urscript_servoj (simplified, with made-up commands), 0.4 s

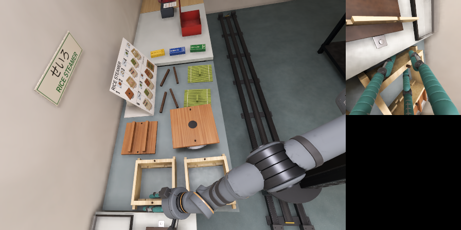R joints -28 5 93 50 63 -21 23, 836 257 51, 74 3 -67, 56 52 65, 47. Torso joints 837. Base. Camera 623 272 813, 15 -51 -85, -99 -3 -16
servoj([-0.4907, 0.0944, 1.6243, 0.8775, 1.1072, -0.3603, 0.3953])
rq_move(162)
set_torso([0.837])
set_base([0.000, 0.000, 0.0000])

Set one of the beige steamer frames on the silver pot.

servoj([-0.4888, 0.0948, 1.6217, 0.8778, 1.1100, -0.3515, 0.3901])
rq_move(255)
